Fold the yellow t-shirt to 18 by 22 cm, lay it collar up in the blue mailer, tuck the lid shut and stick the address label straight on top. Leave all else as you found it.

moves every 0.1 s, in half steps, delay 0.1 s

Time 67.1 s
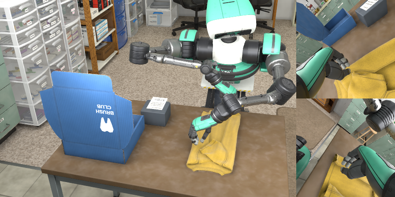C529 R582708607500600499594500465005t515537624i521557625m504557625r487557622l473558610e481651642 L542708541493600502597507478004t515463625i521444625m504444625r487443622l472441609e633678581

hold
hold
R481496493500504497500t500497500i500503500m500503500r500503500l500504500 L515494493500496500500t500503500i500497500m500497501r500497500l500497500
R457492484499506496500t500491500i500508500m500509500r500509500l500509500 L528492484500494500500t500508500i500492500m500492501r500492500l500493500
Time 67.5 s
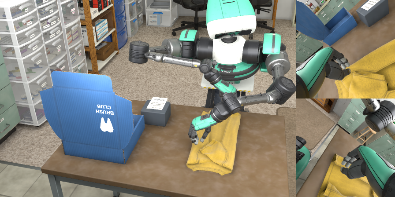C529 R581708606500600500594500465005t515537624i521557625m504557625r487557622l473559610e480650643 L542708541494600502597507479004t515463625i521444625m504443625r487443622l472441609e632677581

R445490476497508497500t500488500i500512500m500512500r500512500 L536494477500492500500t500513500i500488500m500488500r500488500l499488500e532496494
R441488472497510497500r500510500l500508500 L537496476500490500500l500491500
R438488469497510497500l500506499 L540494473500490500500t500506500r500494500l501494500
R437488467499510496500e478504548 L540492473500490500500
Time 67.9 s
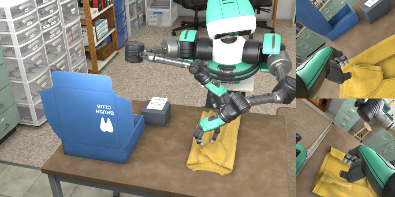C529 R570706601503600498591496459028t515526624i521568625m504568625r487569622l473569610e474653652 L549707536493600501599507485028t515475625i521432625m504432625r487432622l472430609e638677580

R436490466500510497500e483502541 L539494472500488500500
R436490460499512498500 L539496472500488500500
R441494453499512498500 L536496471500488500500
R444494448499514498500 L533496474500488500500
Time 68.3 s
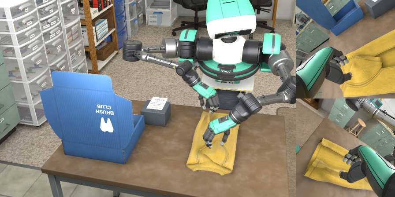C529 R557704593505600497587494452029t515525624i521569625m504569625r487570622l473572609e470655660 L558706530493600501600507493029t515476625i521431625m504431625r487430622l473429610e644676580

R452494444499514498500 L527496476500486500500
R458496439500514500500 L521498479500486500500
R464498431500514500500 L516498478500486500500
R467500422500514500500e516496460 L513500478499486498500
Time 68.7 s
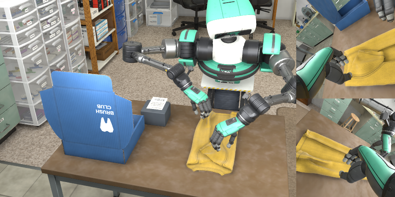C529 R547703580506600496582493443030t515525624i521569625m504569625r487570622l473572609e470656660 L563705525493600500600507503029t515476625i521431625m504431625r487430622l473429610e648676580

R470502413501514502500e519490455 L510502481500486497500
R470504407503516503500e525492447 L509502479500484497500
R471506406503516503500e530498443 L506502479500484497500
R473506404501516504500e534500442 L506504482500484494500
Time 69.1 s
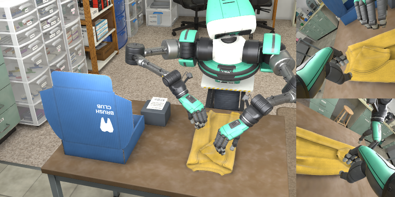C529 R540704562504600498575495435030t515525624i521569625m504569625r487570622l473572609e474655651 L565706521495600499599505514029t515476625i521431625m504431625r487430622l473429610e649676580

R476508405501516504500e540500439 L506506482500484494500
R477508409501516504500e543504439 L506504482500486497500
R482512418503514503500e544504446 L503506485500486497500
R484512427500514503500 L500508487502486496500
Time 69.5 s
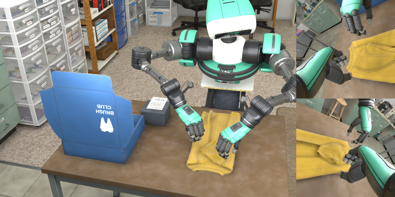C529 R534705542502600499568498427030t515525624i521569625m504569625r487570622l473572609e483656638 L567707517498600500597502525029t515476625i521431625m504431625r487430622l473429610e648675580

R489510438500512503500 L499506490500488497500
R492512451500510503500 L502508493499490498500
R497514463498510501500 L500510494499492498500
R499514469498508501500 L499510496500492500500
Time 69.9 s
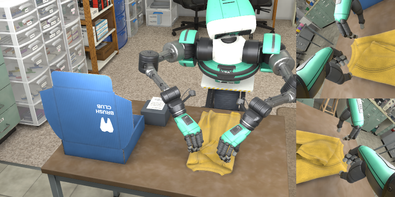C529 R532708530500600500562500421030t515525624i521569625m504569625r487570622l473572609e491657628 L567709515500600500594500533029t515476625i521431625m504431625r487430622l473429610e647675580

R500518476500508500500 L496514498500494500500
R501520480500506500500 L497516500500494500500
R501522483498506501500 L497518500500494500500
R501520486 L497518500
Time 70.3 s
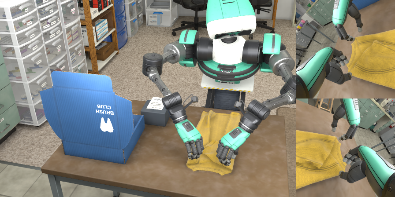C529 R532712525500600500558500418030t515525624i521569625m504569625r487570622l473572609e496660625 L566712514500600500593500538029t515476625i521431625m504431625r487430622l473429610e647676580

R503522492500504500500 L498518501500496500500
R505518496 L497516503
R504510499 L498510501
hold
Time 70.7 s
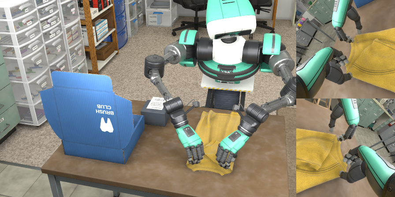C529 R533716523500600500556500417030t515525624i521569625m504569625r487570622l473572609e498662623 L565716514500600500592500540029t515476625i521431625m504431625r487430622l473429610e647678580

R500500500
hold
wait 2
R500506503 L498504504
R500518506 L497514508
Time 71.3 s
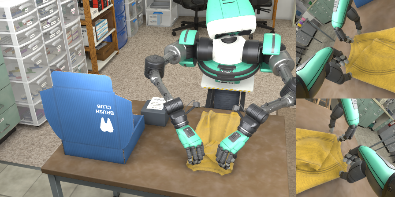C529 R533716523500600500556500417030t515525624i521569625m504569625r487570622l473572609e498662623 L565716514500600500592500540029t515476625i521431625m504431625r487430622l473429610e647678580

R498526507500502500500 L497524508
R498528504 L498526504
R498520501 L498520501
R500512500 L500512500
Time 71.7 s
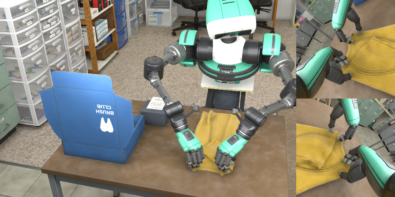C529 R533722524500600500555500417030t515525624i521569625m504569625r487570622l473572609e497664623 L565721516500600500592500540029t515476625i521431625m504431625r487430622l473429610e647680581

R500510500 L500506500
L500506500
hold
L500506500
hold
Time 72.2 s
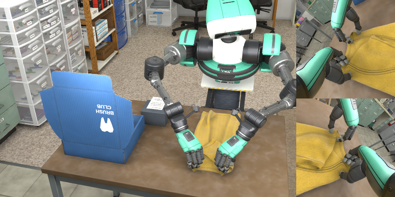C529 R533722524500600500555500417030t515524624i521569625m504569625r487570622l473572609e498665623 L565722516500600500592500540029t515475624i521431625m504431625r487430622l473429610e647681581

hold
R500508500 Lt501501500
L499508498
hold
Lt501501500
L502506499
Rt500499501
hold
R501508502t500505500i500496500m500495500r500495500l500495500 L498506501t500497500i500505500m500504500r500505500l500505500
R504508502 L497506503
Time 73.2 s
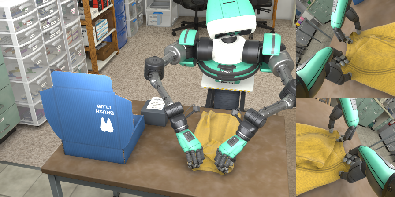C529 R533722524500600500555500417030t515524625i521569625m504569625r487570622l473572609e498665623 L565722516500600500592500540029t515476624i521431625m504431625r487430622l473429610e647681581

R504508502t501502500i500498500m500499500 L495506504t500497500m500504500
Rt502515496i500494498m500497498r500495500l500495500 Lt501497500
Rt504527491i500488496m501494497 L500506500t502488497i499507498m500503499r500506500l500505500
R500508500t504527490i500488496 Lt503476493i499513496m500506498l500506500
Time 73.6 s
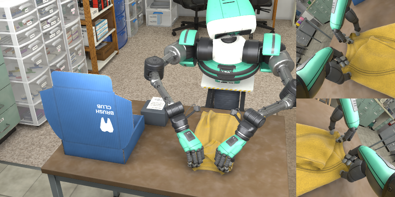C529 R533722524500600500555500417021t514529624i521565625m504565625r487564622l473566609e497665623 L564722516500600500592500540022t514473624i521436625m504435625r487435622l473433610e647681581

Rt502514495i500493498m500496499r500498500 L500506500t503475491i499514495m500507497r500505500
Rt500504499i499497500m500499501r500498500l500498500 Lt502487496i500508498m500505499r500503500l500503500
Rt500499501i499499501 Lt501497499i500505499m500502500r500503500l500503500
R501504502t500505498i499495499m500498500r500498500l500497500 L500502500t501492498i500507498m500503500r500503500
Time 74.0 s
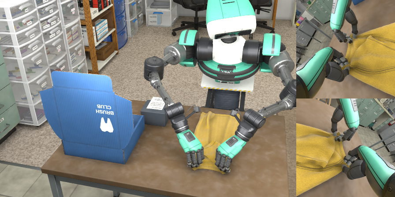C529 R534722524500600500555500417001t516544620i521559624m504560624r487560622l472562609e497665623 L564723516500600500592500540001t516458621i521443624m504441624r487442622l472440610e647681581

R504506502t502516493i500489496m500494498r500497500 L497504503t502483492i499513495m500506498r500503500l500503500
R504506502500500500500t502515494i500490497l500498500 L497506505t502485494i499512496r500503500
R504508502t502513495i500491497m500496499 Lt502487495i500511497m500505499l500502500
Rt501511495r500499500l500498500 Lt501490496i500510497r500502500l500502500
Rt501509496i500492497r500499500 Lt501492498i500509498r500502500l500502500
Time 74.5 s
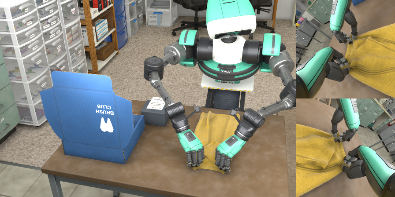C529 R534722524500600499555499417000t516545621i521559624m504559624r487557622l472559609e497665624 L564723517500600500592500540000t516458621i520444624m504442624r487445622l472443610e647682581

Rt501506498i500493499m500497500 L500508500t500496499i500507498m500503499r500502500l500502500
Rt500505499i500494499r500499500 Lt500499500i500505499m500502500r500502500l500502500
Rt500503499i499495499m500498500l500499500 Lt500500501i500504499r500502500l500502500
R501510502t501509497i499492498m500496499r500498500l500498500 L498508501t500495499i499506498m500503499
R504510502t502521489i499486494m501493497 L497508503t502483493i499513495m501506497
R505508503t504529484i499481492m501490496 L497508505t504470484i499520491m501510495l500501500
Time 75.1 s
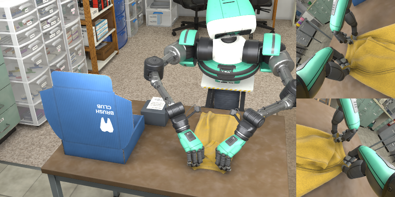C529 R535722524500600499555499417000t516544622i520558625m504558625r487556622l472557609e497665624 L563723517499600500592501540000t515460623i521445625m504444625r487449622l472447610e647682581

Rt504529483 Lt505468482i499521490m501511495r500501500
hold
Rt505529483i502480491r500499500l500499500 Li501522490l500501500
Ri503479491m500490495 Lm500511495r500501500
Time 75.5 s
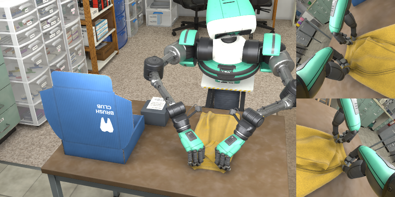C529 R535722525500600499555499417000t514545621i516558625m504557625r487554622l472556609e497665624 L563723518499600500592500540000t515458622i520445625m505444625r487450622l472448610e647682581

R500510500 Lt505469483l501501500
Rt506529483 Li500523489r500502500
Rm501490496r500499500 Lt505469482m501511495l500501500
Lt505468482
Lm501512495
hold
R500506500t506530483 L500504500l500501500
R501494502500498500500 L501494502500500500500i499524489
R502482506499498498500 L501480504498500501500r500501499
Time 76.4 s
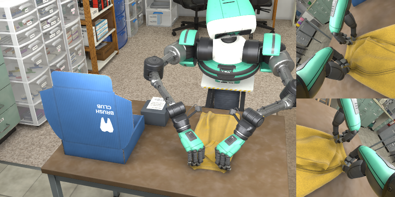C529 R535722525500600499555499417000t514545621i517559625m504557625r487553622l472555609e497665624 L563723518500600500592500540000t515457622i520445626m503445625r487452622l472450610e647682581

R504468510497498497500i503478491m501489495l500499500 L504468507497502503500
R503460513497496497500r500499500 L503460513498502504500t505469482i497525488m502512494l501501499
R505460515497496497500 L506462516498502504500t505469482
R507462518497496497500 L507462518498504504500
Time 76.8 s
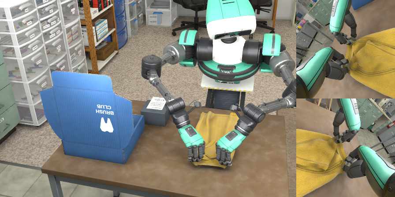C529 R536717526502600498557497418000t515545621i516559625m504557625r487553622l472554609e494663626 L563717519498600499592502539000t515456622i522445626m504446625r487453621l472451609e650681581

R506462522496494498500 L508462522500506506500
R506460529495494497500e476480524 L509460526500506506500
R507460533495494497500 L511462531500508506500
R509462535496492495500 L512460532498508504500
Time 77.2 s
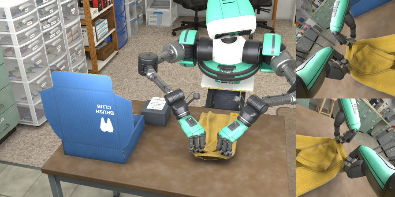C529 R537709531504600495560493420000t515545621i516559625m504556625r487552622l472554609e490660630 L565709523494600498593506536000t515456622i522445626m506445626r487453621l473451609e655680581

R509464535497490497500 L513466534498510504500
R509466535497490497500 L510466533500510503500
R510466536497492497500 L512468535501510504500t505469482
R510468536499492498500 L513468536500508503500
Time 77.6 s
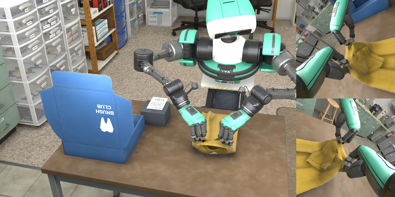C529 R539701538506599492564490424000t515545621i516559625m504556625r487552622l472554609e485657635 L567701530491600497595510530000t515456622i522445626m506445626r487453621l473451609e661679582

R510468536499490498500 L513470536501510502500
R510472536500490497500e486488520 L513472536501510502500e523490502
R510476536500490497500 L511476538501510502500e524490503
R510478536499490498500 L512478535501510502500
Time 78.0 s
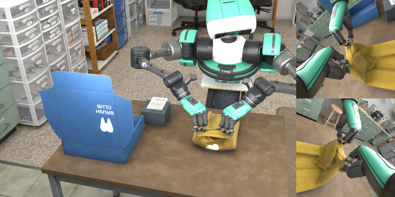C529 R541695545509599491569488429000t515546621i516559625m504556625r487552622l472554609e481655640 L569695538488599497597512523000t516455622i522445627m506445626r487453621l473451609e666677583

R512476535499490498500 L510478533500510503500
R509482535500492500500 L510482533500508500500
R508484530500492500500 L509484532500508500500
R505486524500492500500 L508486525500506500500
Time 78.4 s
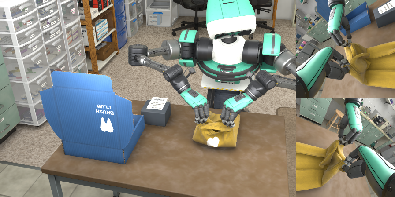C529 R544691553510599491574487434000t515546621i516559625m504556625r487552622l472554609e478654644 L572691545487599498598513517000t516455622i522445627m506445626r487453621l473451609e670677584

R505492515 L506494513500504500500
hold
hold
hold
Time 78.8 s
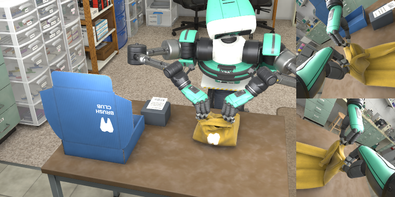C529 R545689556510599491576486436000t515546621i516559625m504556625r487552622l472554609e477654646 L573689548487599498598513514000t516455622i522445627m506445626r487453621l473451609e672676585

R500500500
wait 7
Lm499513494
hold
hold
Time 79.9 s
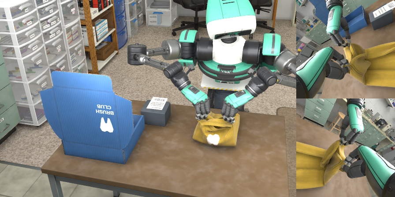C529 R544689556510599491576487436000t515546621i516559625m504556625r487552622l472554609e477654645 L573689548487599498598513514000t516455622i522445627m505446626r487453621l473451609e671676585

Lt505468482i497527488
hold
Lt505468481i497527487m502513493
hold
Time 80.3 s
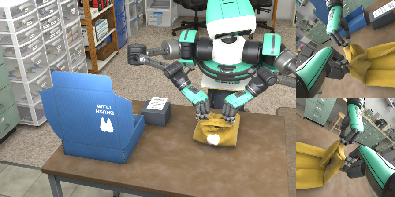C529 R544689556510599491576487436000t515546621i516559625m504556625r487552622l472554609e477654645 L573689548487599498598513514000t515455622i522445627m503447626r487453621l473451609e671676585

hold
hold
hold
hold
hold
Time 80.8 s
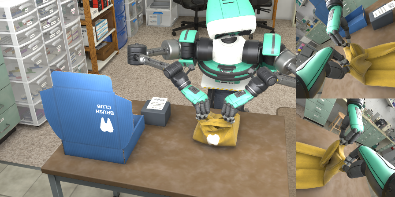C529 R544689556510599491576487436000t515546621i516559625m504556625r487552622l472554609e477654645 L573689548487599498598513514000t517455622i523445627m507446626r487453621l473451609e671676585

hold
hold
hold
hold
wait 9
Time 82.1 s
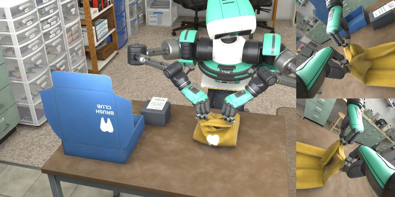C529 R544689556510599491576487436000t515546621i516559625m504556625r487552622l472554609e477654645 L573689548487599498598513514000t517455622i523444627m507446626r487453621l473451609e671676585

hold
hold
hold
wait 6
B498500500
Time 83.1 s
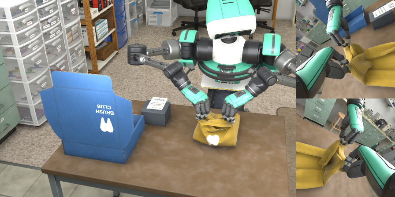C529 R544689556510599491576487436000t515546621i516559625m504556625r487552622l472554609e477654645 L573689548487599498598513514000t518455622i522444627m507446626r487453621l473451609e671676585

B489500500
B474501500
L502494509 B461501501
B456501501
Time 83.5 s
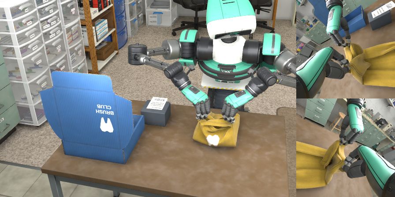C529 R546690559511599492576487436000t515546621i516559625m504556625r487552622l472554609e479654650 L574690552487599499598513514000t517455622i523444627m507446626r487453621l473451609e673677590

B463500501
B478500500
hold
hold
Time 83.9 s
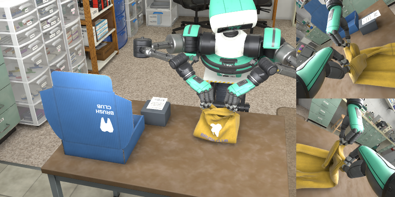C529 R551688576510599491576486436000t515546621i516559625m504556625r487552622l472554609e483654664 L579688569487599497598513514000t517455622i523444627m507446626r487453621l473451609e678676604

hold
hold
hold
hold
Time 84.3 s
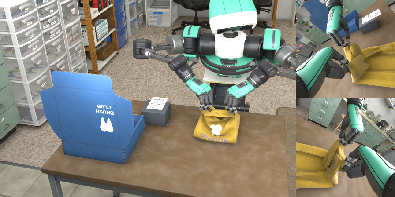C529 R551689575510599491576487436000t515546621i516559625m504556625r487552622l472554609e483654664 L579689567487599498598513514000t518455622i523444627m507446626r487453621l473451609e678676604

hold
hold
hold
hold
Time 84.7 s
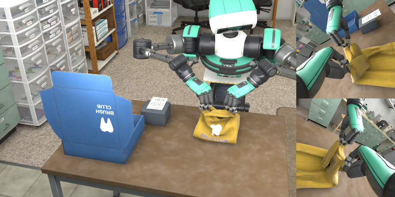C529 R551689575510599491576487436000t515546621i516559625m504556625r487552622l472554609e483654664 L579689567487599498598513514000t518455622i522444627m507446626r487453621l473451609e678677604

hold
R500500500
hold
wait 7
R502500511496498501500 L504500510496504501500
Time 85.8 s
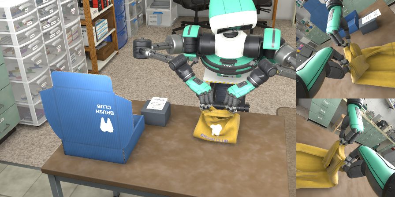C529 R551689575510599491576487436000t515546621i516559625m504556625r487552622l472554609e483654664 L579689567487599498598513514000t518455622i522444627m507446626r487453621l473451609e678676604

R504502520491494502500 L506502519494506502500
R505504527490492504500 L508504525490508504500
R506506529490492504500 L508506528490508504500
R506510532488490505500t505530483 L511510531489510502500
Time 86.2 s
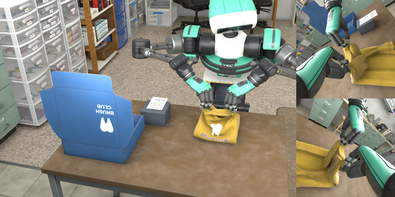C529 R551690578509599487578485440000t515546621i516559625m504556625r487552622l472554609e482655667 L580689570486599494598515509000t518455622i522444627m507446626r487453621l473451609e680678605

R507512533488490505500 L509512532487512503500
R509516535485490505500i503477490 L510518533485512505500
R510520536485490505500t505530482m501489495r500499500l500499500 L510520536485510505500
R509522537487490506500i500475489 L512522535487510503500
